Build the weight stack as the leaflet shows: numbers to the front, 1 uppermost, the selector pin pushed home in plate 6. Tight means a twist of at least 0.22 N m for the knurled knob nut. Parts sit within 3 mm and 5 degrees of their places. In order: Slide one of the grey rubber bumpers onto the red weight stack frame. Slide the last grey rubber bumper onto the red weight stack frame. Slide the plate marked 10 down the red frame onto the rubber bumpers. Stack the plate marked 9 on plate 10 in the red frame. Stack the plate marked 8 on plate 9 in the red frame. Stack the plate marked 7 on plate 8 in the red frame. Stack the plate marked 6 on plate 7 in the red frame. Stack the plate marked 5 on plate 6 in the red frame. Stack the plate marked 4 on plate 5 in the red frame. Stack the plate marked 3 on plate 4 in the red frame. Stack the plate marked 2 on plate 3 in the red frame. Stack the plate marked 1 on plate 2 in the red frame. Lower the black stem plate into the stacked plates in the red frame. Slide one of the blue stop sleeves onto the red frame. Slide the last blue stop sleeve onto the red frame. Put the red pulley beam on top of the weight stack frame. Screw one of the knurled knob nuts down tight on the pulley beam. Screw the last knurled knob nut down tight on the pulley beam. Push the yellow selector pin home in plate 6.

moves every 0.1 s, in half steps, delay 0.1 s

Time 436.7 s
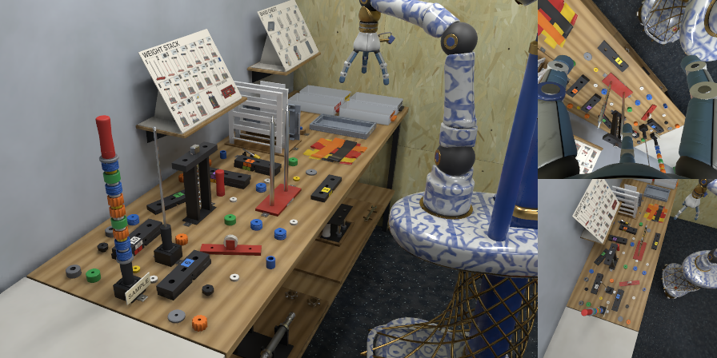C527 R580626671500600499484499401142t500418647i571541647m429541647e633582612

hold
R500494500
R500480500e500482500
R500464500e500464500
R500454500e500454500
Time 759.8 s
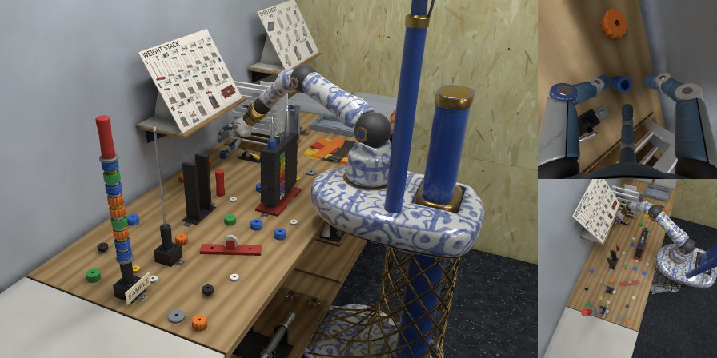C527 R456726751438577512479468592050t500467647i529516647m472516647e532632685

R487520507
R483524508
R483526506
R483524506
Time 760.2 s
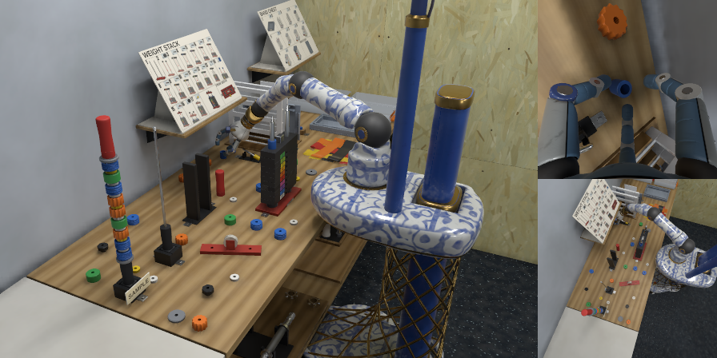C527 R454729752438578512478469592050t500467647i529516647m472516647e530638686

R487518505
R492510503
R496504500
R498500500
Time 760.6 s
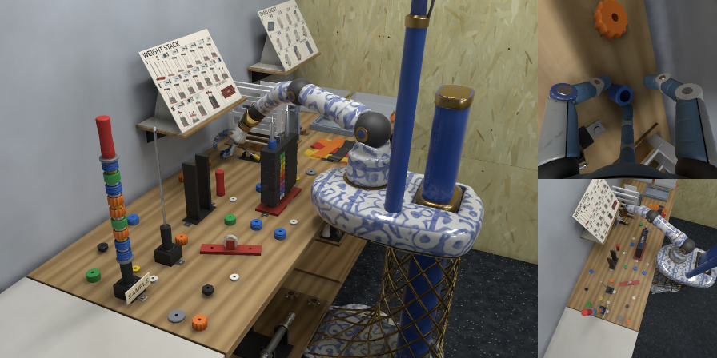C527 R451734753438578512478469592050t500467647i529516647m472516647e529644686

hold
hold
Rt500504500i497498500m504498500
Rt500510500i492496500m509495500
Rt500512500i490494500m511493500
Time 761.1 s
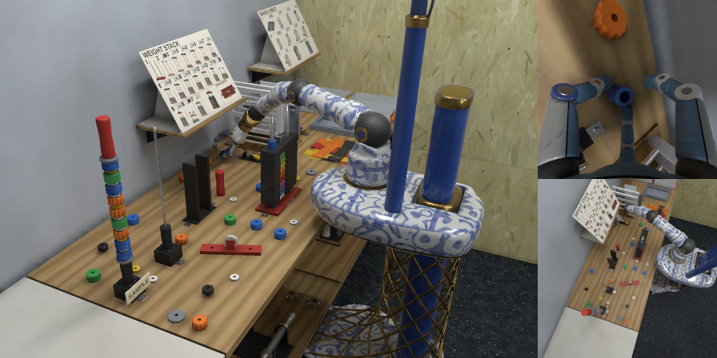C527 R451734753438577512478468592046t500470647i527515647m474515647e529644686

Rt500512500i490494500m511493500
Rt500503500i495497500m503498500
Rt500499499i495497500m500499499
Rt500505498i498499499m506495497
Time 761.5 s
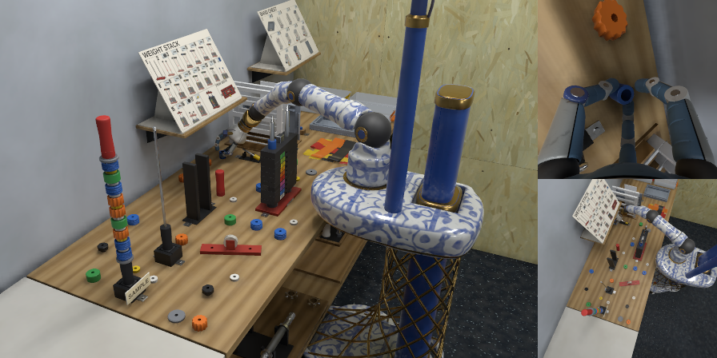C527 R451734753438577512479468592028t500478648i517510647m481513648e529644686

Rt500510497i494497497m510493496
Rt500513496i491495495m514491494
Rm513489493
Rm512487493
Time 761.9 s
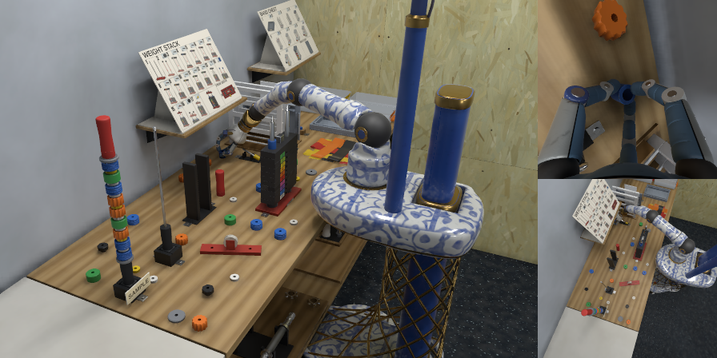C527 R451734753438577512479468592020t500480647i511506644m484514647e529644686

Ri497498498m511486493
Rt500508497i499500500m508487495
Ri500501500m506488495
hold
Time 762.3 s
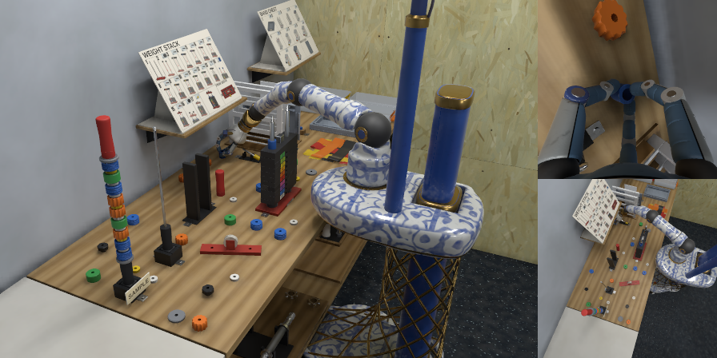C527 R451734753438577512479468592020t500480647i511506644m484513647e529644686

R502498500m507488495
R504492500t500509496
R508482499i498499499m508488495
R519470494
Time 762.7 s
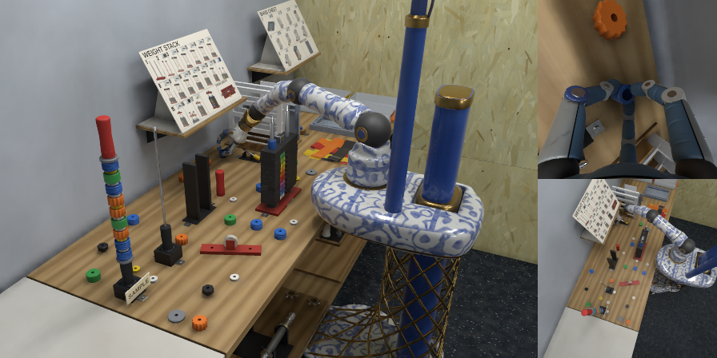C527 R451733753438577512479468592020t500480647i511507644m483513647e529643686

R528458485m508487495
R538446466500498498500m509487494
R542446444498494498500t500510496i497498499m510486494
R549458423498490498500t500511495i497498498m511486493e531402477
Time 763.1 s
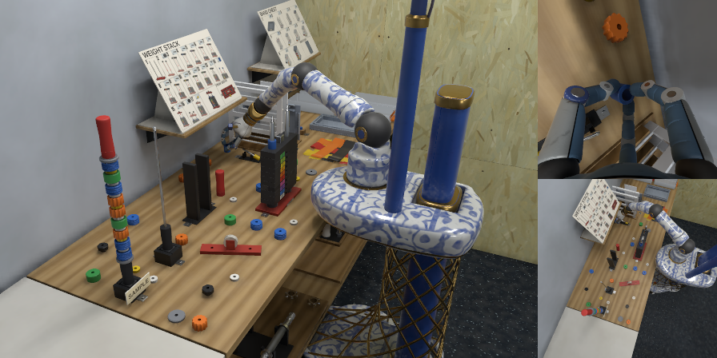C527 R458723748438578512478468592020t500480647i510506643m482512647e532630685

R556478412500482498500e538418484
R560508410500474498500e543446497
R559534422498472500500e539480512
R549548443498474500500
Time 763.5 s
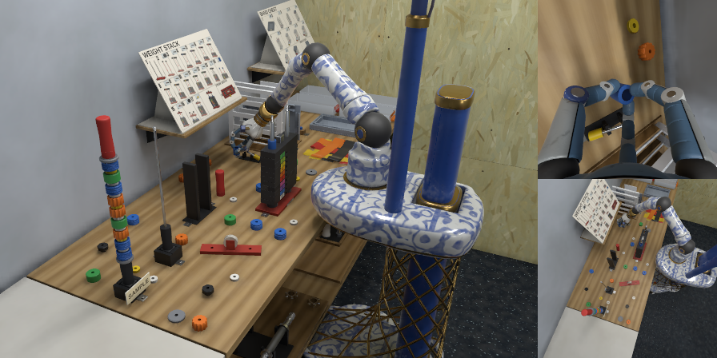C527 R470721730437578504465468588020t500480647i510506643m482512647e541612682

R536552462498480500500
R520546480t500510496i498499499m510486494
R507536493498496500500t500508497i500501500m507488495
R500524498
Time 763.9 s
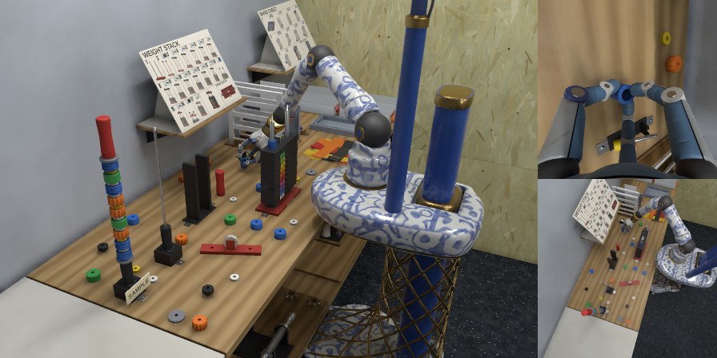C527 R476731723437578496456468584020t500480647i510506643m482512648e545615686

R500516498m508489495
Ri500499500
hold
hold
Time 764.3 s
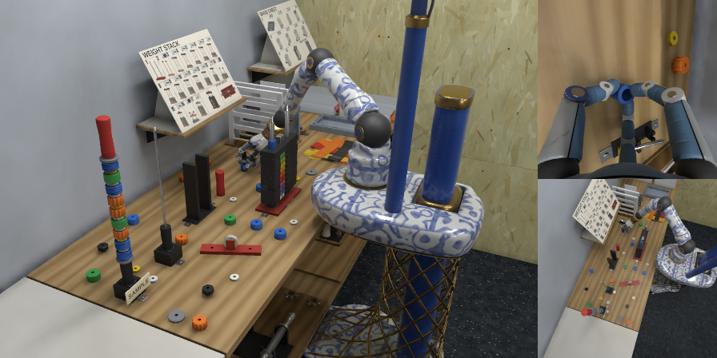C527 R476733722437578496455469584020t500480647i510507643m482512648e545618688

Ri499500500m509491496
Rt500504499m504495498
Rt500499500i501500500m499500500
Ri501500500m499500500
Rt500498500i502501500m498500500
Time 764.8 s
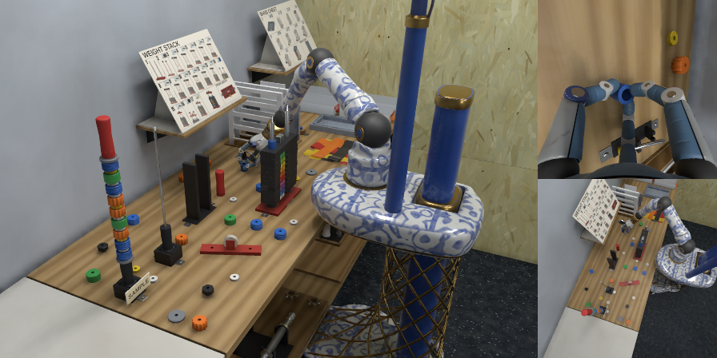C527 R476733722437578496455469584021t500479648i510507643m481513648e545618688

Rt500498499i503502500m498500499
Rt500496499i504502500m497501499
Rt500492499i511506502m493503499
Rt500491500i513508503m492504500
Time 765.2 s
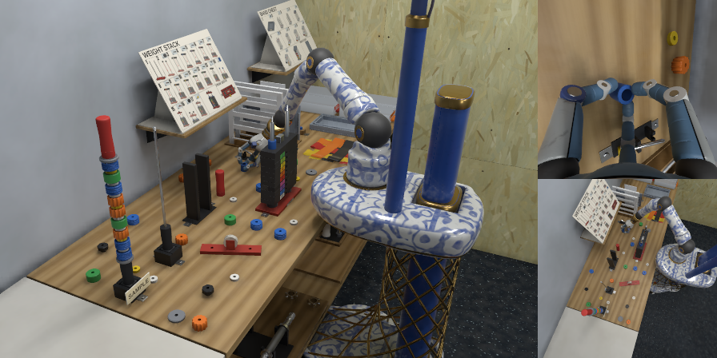C527 R476733722437578496455469584027t500476647i513508643m479513647e545618688

Ri512507502
Ri507504501
Ri504502501m499500500
hold
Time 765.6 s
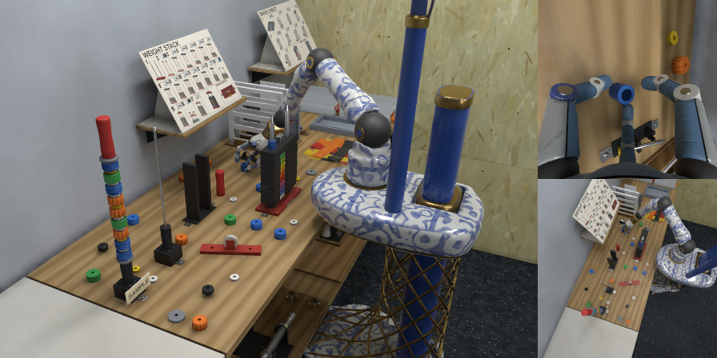C527 R476734722437578496455469584048t500467647i526516646m472517647e545618688

hold
R500492500t500498500i503501500m498501499
R500482500
R502466500505496494500i502501500
R504454498508490485500m499500500
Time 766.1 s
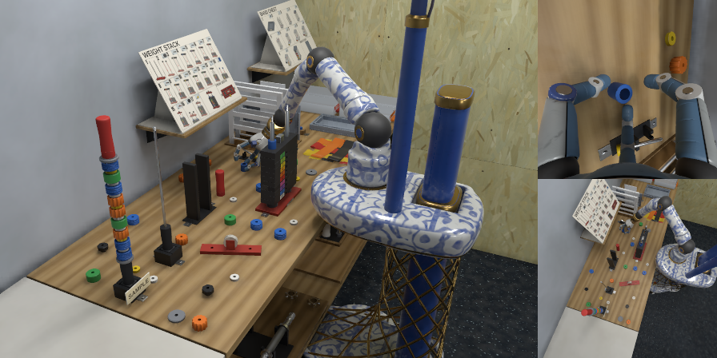C527 R476732722437578496455469584053t500466647i530517647m470517647e545616687

R504446496513482473500
R502444496518474464500
R498452498519468452500
R496464500520462446500
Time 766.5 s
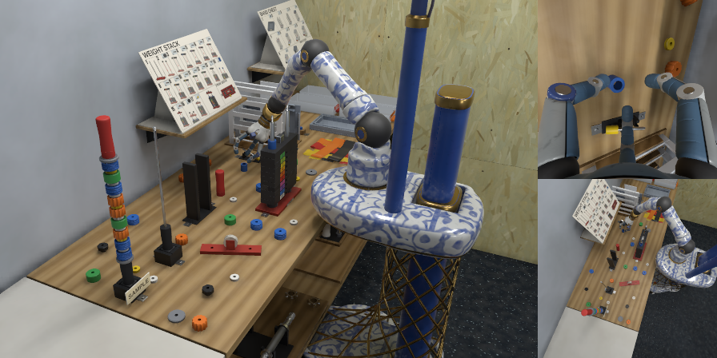C527 R477722722452587496440470574054t500465647i530517647m470518646e538607676

R494480501516462445500
R496496502514466451500
R496514502508474461500
R496526500505480472500
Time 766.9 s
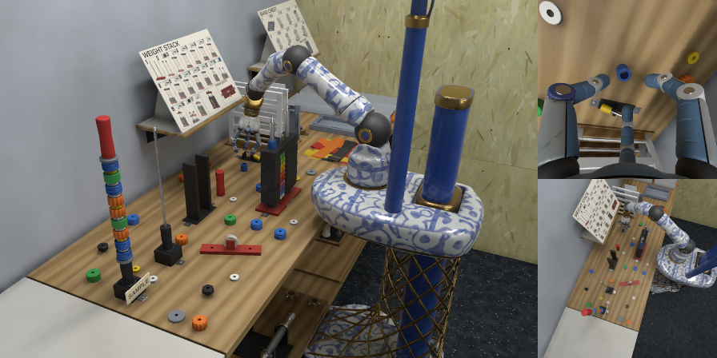C527 R477717722483599498418487555054t500465647i530517647m469518646e523611664

R498532500502488486500
R500528500
R500516500500500498500
hold
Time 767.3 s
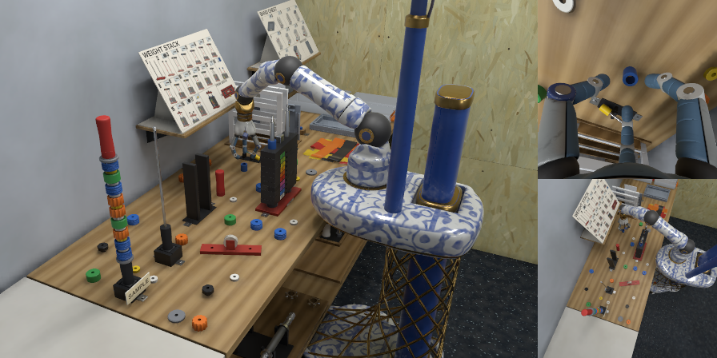C527 R477723722500600500410500544054t500465647i530517647m469518646e518619664

hold
R500500500
R500502500t500503500i498499500m502499500
R498506500t500505500i496498500m504498500
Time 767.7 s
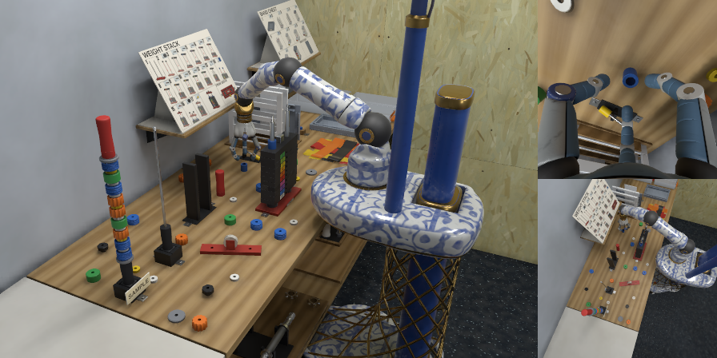C527 R477724722500600500410500544054t500465647i530517647m470518646e517620664

R498514500t500502500i499499500m501499500
R496524502t500507498i492495498m508495498
R496530502t500501500i498499500m502499500
R496532502t500505499i494497499m506497499
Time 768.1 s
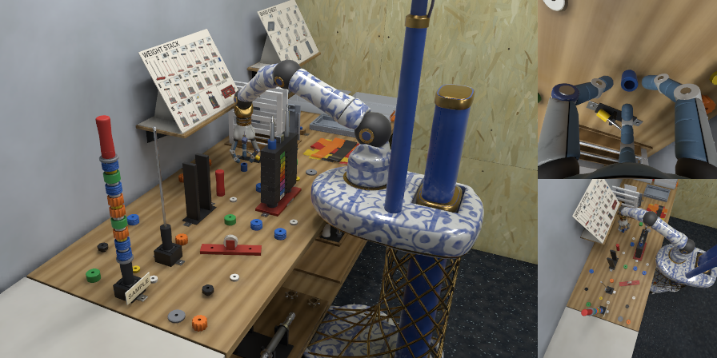C527 R477727722500600500410500544045t500470646i527515646m473515646e516622665

R496532502t500498501i502501501m499501501
R498526500
R500516500
R500508500
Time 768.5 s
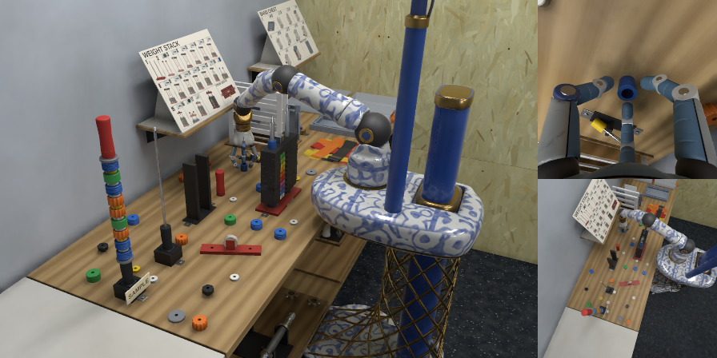C527 R476733723500600500410501544041t500471647i525514646m475514646e515627666

hold
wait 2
Rt500506500i495497500m505497500
Rt500512500i490495500m510494500
Rt500513500i489494500m510494500
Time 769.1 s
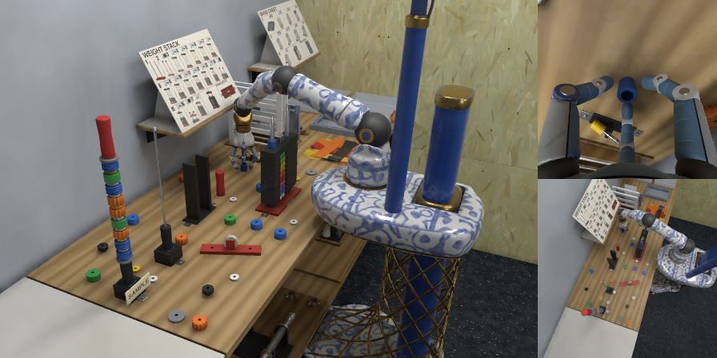C527 R476734723500600500410500544041t500471647i525514647m475514647e515627666

Rt500502499i498499499m502499499
Rt500505498i493496497m506496497
Rt500509496i489493494m511493494
Rt500511495i486492493m514492493
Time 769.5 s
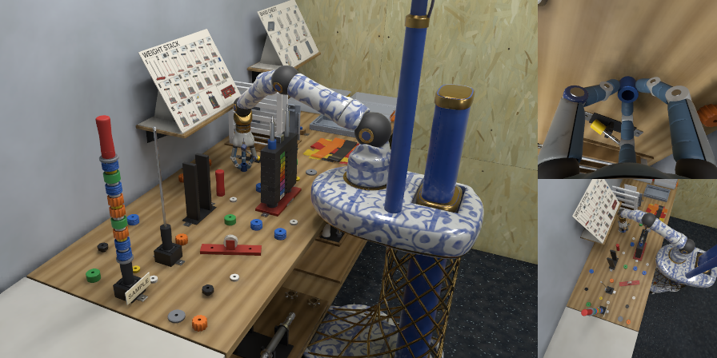C527 R476734723500600500410500544025t500480646i518510646m482510646e515627666

hold
hold
Rt500509496
hold
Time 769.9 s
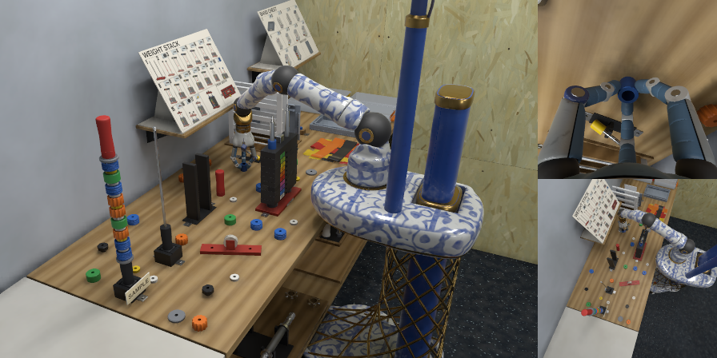C527 R476734723500600500410500544022t500482646i517510646m484509646e515627666

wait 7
R502486500
R502468498
R507444495e504462482
R513426489
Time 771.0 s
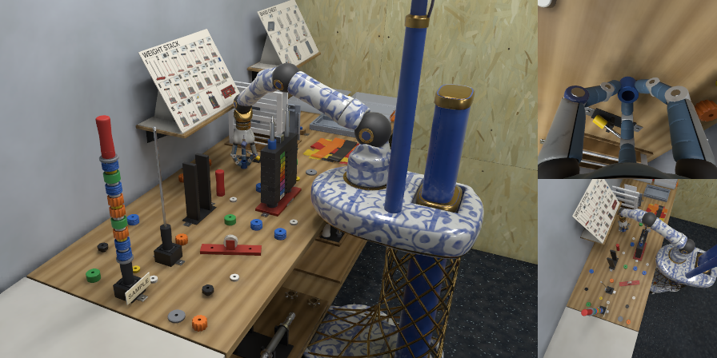C527 R476730723500600500410500544022t500482646i517510646m484509646e516625666

R524408483
R535396476
R546390469
R550386463
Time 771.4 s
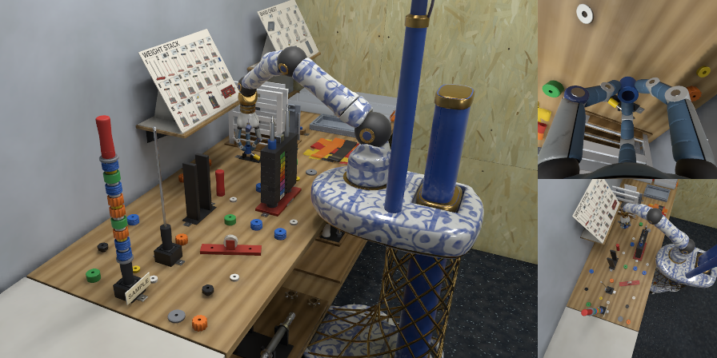C527 R482710719500600500410500544022t500482646i517510646m484509646e520610659

R555386462
R553386460
R553388456
R554392450e565434443
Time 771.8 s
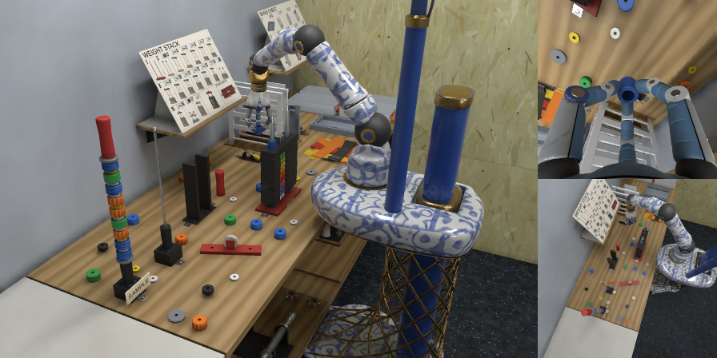C527 R493686710499600500410499544022t500482646i517510646m484509646e532591649

R555394444e571440440
R553396438
R554398436m513494494
R554398436
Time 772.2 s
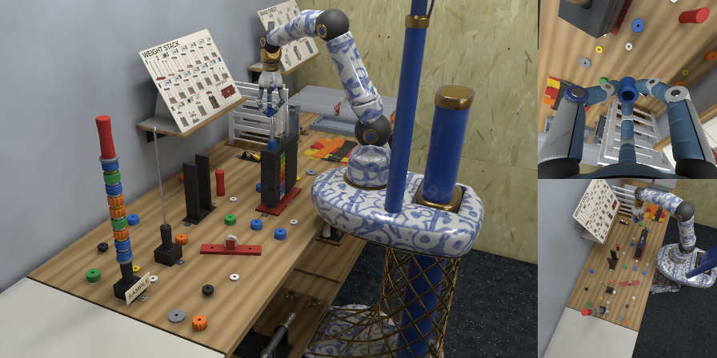C527 R504664698499600501410499544022t500482646i517510646m484509646e548577636

R552406433
R548416435
R539440442
R527466455
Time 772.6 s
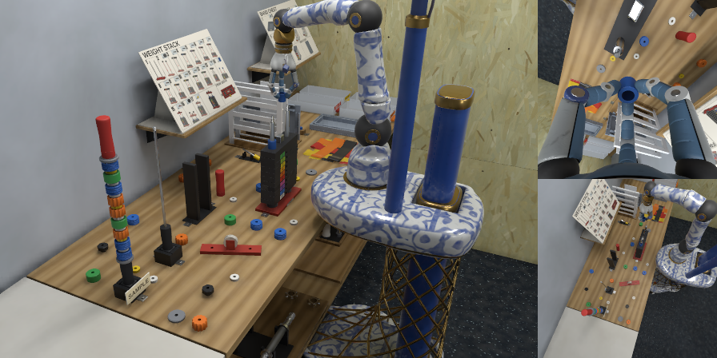C527 R514645684499600501410499544022t500482646i517510646m484510646e569570628

R515490472
R506504485
hold
hold
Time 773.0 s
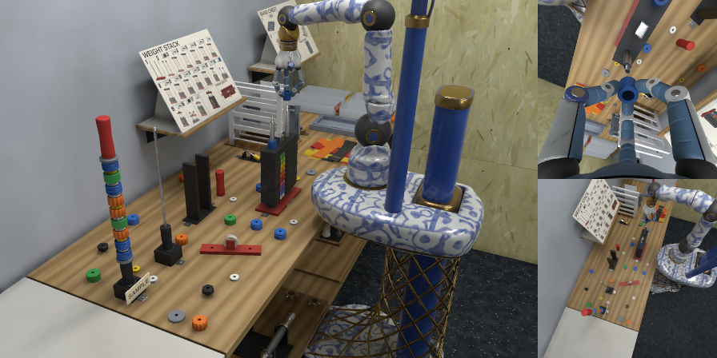C527 R517643679500600500410500544022t500482646i517510646m484510646e578569626

hold
R501500494
R501502488
R502506484
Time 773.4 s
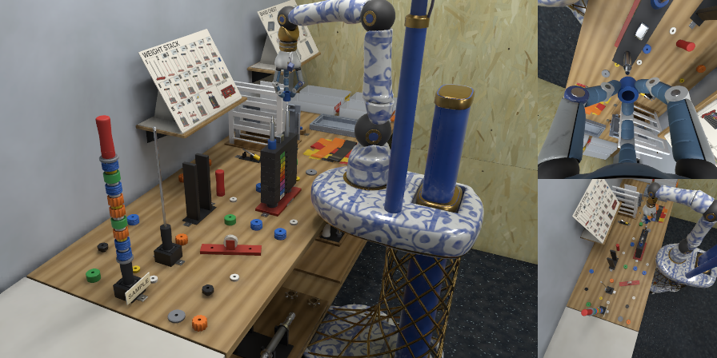C527 R517643678500600500410500544022t500482646i517510646m484510646e578569626

R502510484
R501516488
R503522490
R501526494
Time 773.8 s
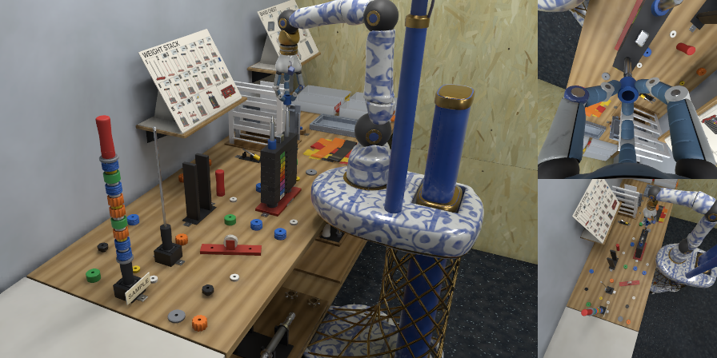C527 R517646675500600500410500544022t500482646i517510646m484510646e580569625

R500528498
R500524500
R500520500
R500512500
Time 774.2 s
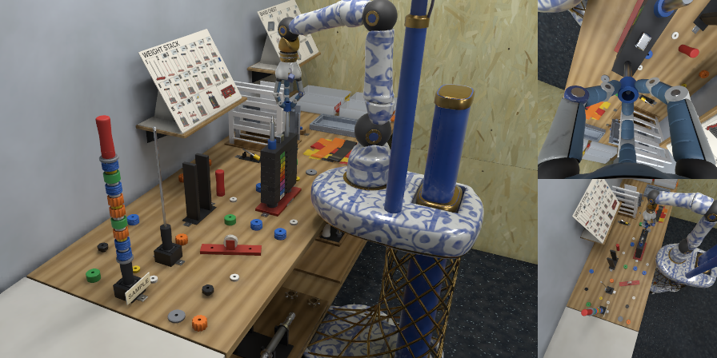C527 R517651675500600500410500544022t500482646i517510646m484510646e580569625

R500508500
R500504500
hold
hold
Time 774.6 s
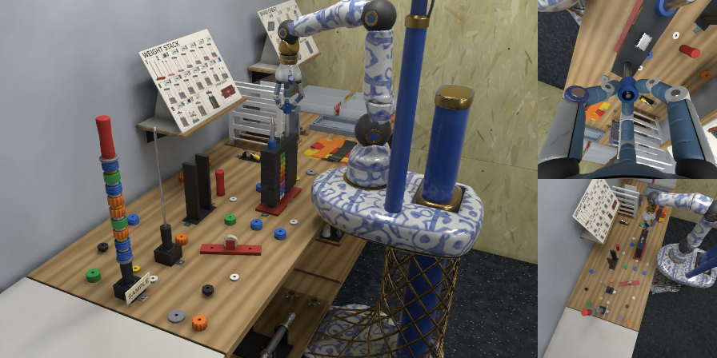C527 R517653675500600500410500544022t500482646i517510646m484510646e579569626

R500516500
R500534500
R500554500i486493493m512492494
R500568498
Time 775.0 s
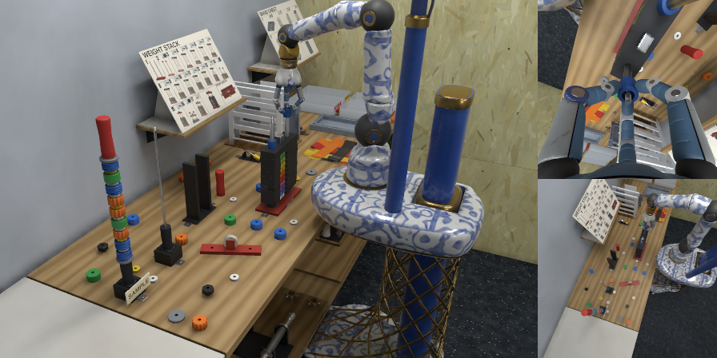C527 R517658675500600500410500544022t500482646i517510646m484510646e578569626

R498572500
R498564500
R500546500
R500526500
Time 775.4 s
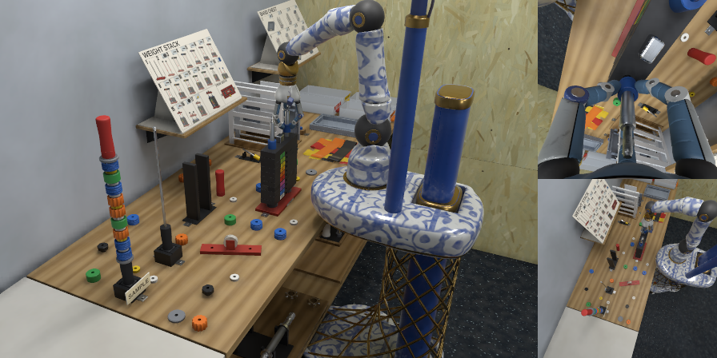C527 R517672675501600500410501544022t500482646i516510646m483509646e571570627

R500510498
hold
R500500500i488492493m514494493
hold
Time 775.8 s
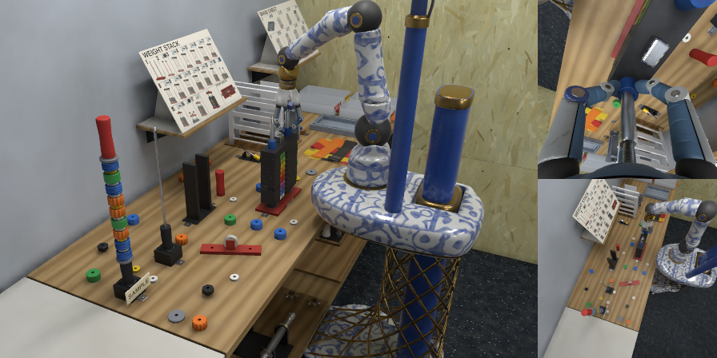C527 R517674675500600500410500544022t500482646i516510646m483509646e569570627

Rt500507497i491494495m510495495
Rt500502499i496498499m503498499
Rt500499500i500501500m499500500
Rt500499500i501501500m499500500
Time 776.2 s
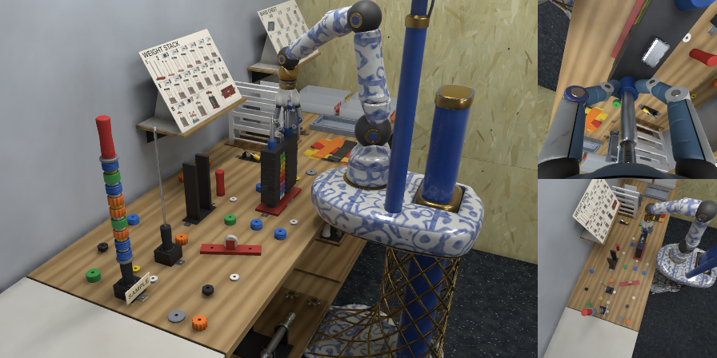C527 R517674675500600500410500544023t500481646i517510646m483510646e569570627

Rt500498500i501501500m499501500
Rt500498500i502501500m498501500
Rt500495500i504502500m496503500
Rt500495500
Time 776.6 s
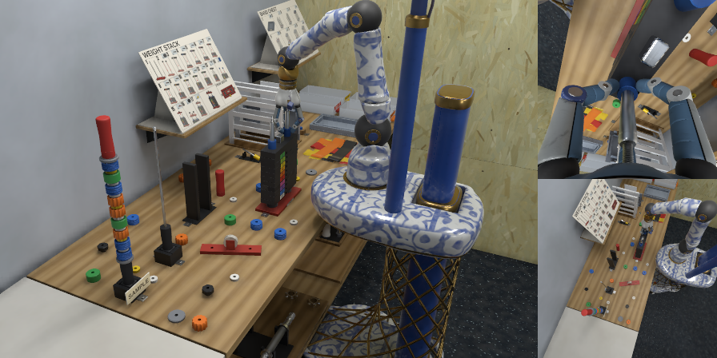C527 R517674675500600500410500544028t500479646i519512646m481511646e569570627

Ri503501500m497502500
Rt500498500
Ri502500500
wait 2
R500490500t500494500i505503500m495503500
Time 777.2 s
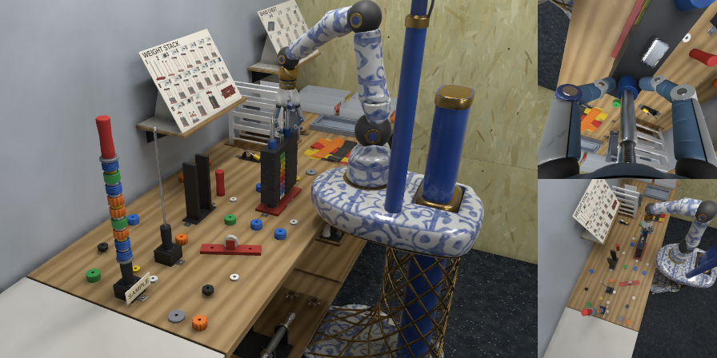C527 R517674675500600500410500544037t500474646i523513646m477513646e569570627

R500478500t500488500i510506500m490506500
R500456498
R500434498i505503500
R495414491
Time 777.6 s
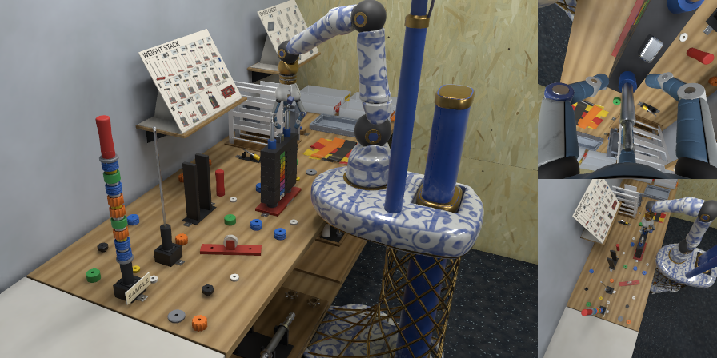C527 R517668675500600500410500544058t500463646i532518646m468518646e572569627

R486406480
R470414460
R457426439
R443444419500506500500
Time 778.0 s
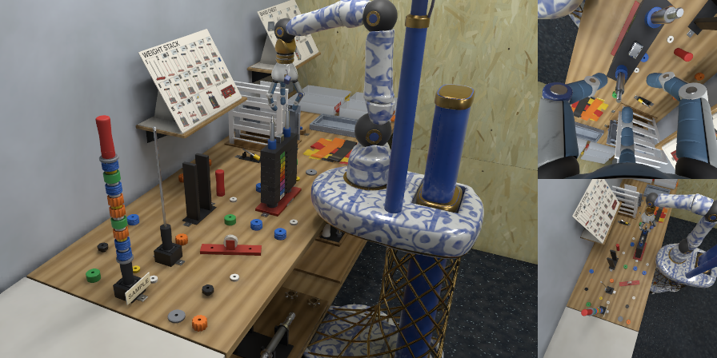C527 R513649669500600500410500544060t500462646i532518646m467519646e579569625

R436460404500514500500
R435478394498526500500
R440490391498540502500
R446508389498552502500
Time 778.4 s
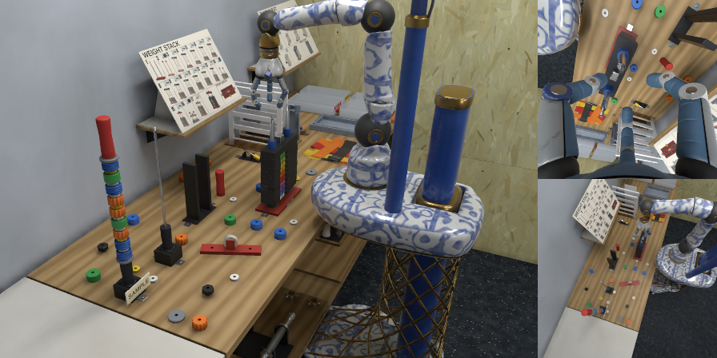C527 R499642648500600501417500556060t500462646i532518646m467519646e577569623

R452526390498560502500
R457550401498556500500
R462570411498546500500
R467588420498538502500
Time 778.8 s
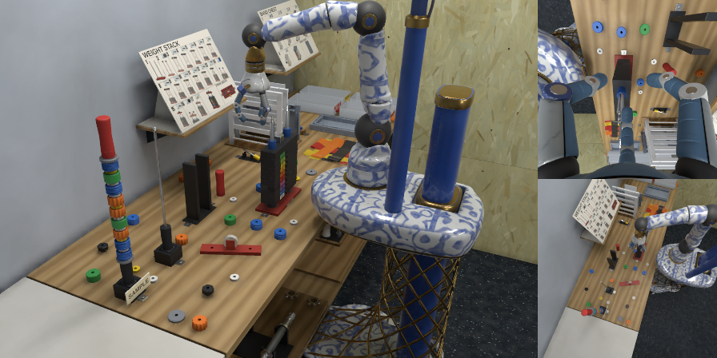C527 R490649627501600501446500584060t500462646i532518646m467519646e571569621

R470600426498532502500
R472606430498528502500e441514471
R471610432498528502500
R472608430498528502500
